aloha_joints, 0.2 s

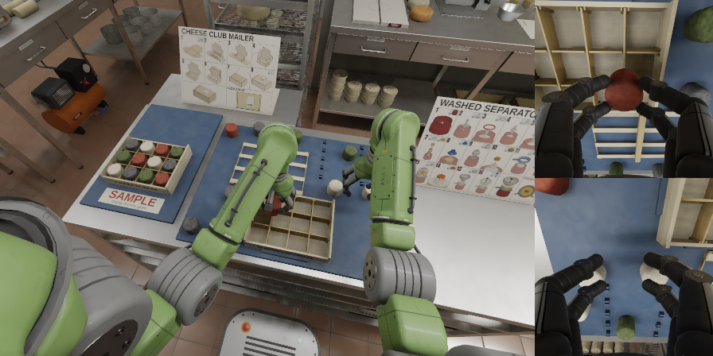R joints -3 0 61 51 121 147 29, 540 -177 110, -1 0 -100, -6 100 0, 46, tips 18 -31 146, 18 31 147, -18 31 147, -18 -31 147. L joints -21 -29 86 55 58 -147 -12, 435 67 121, 0 1 -100, 2 100 1, 31, tips 18 24 146, 18 -23 146, -18 -23 146, -18 24 146. Torso joints 774. Base. Head 12 56. Camera 102 15 749, 55 12 -83, 21 -98 0
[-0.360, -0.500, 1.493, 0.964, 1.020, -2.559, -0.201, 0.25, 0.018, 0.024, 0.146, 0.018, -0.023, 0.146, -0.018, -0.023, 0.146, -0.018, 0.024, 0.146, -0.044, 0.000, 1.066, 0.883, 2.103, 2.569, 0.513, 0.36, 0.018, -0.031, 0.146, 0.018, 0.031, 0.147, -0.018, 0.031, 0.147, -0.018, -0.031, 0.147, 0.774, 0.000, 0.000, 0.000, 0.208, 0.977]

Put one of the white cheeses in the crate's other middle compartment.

[-0.431, -0.506, 1.498, 0.952, 1.000, -2.524, -0.147, 0.13, 0.018, 0.020, 0.145, 0.018, -0.019, 0.145, -0.018, -0.019, 0.145, -0.018, 0.020, 0.144, 0.045, 0.167, 0.936, 0.810, 2.178, 2.475, 0.481, 0.36, 0.018, -0.031, 0.146, 0.018, 0.031, 0.146, -0.018, 0.031, 0.147, -0.018, -0.031, 0.147, 0.773, 0.000, 0.000, 0.000, 0.211, 0.977]
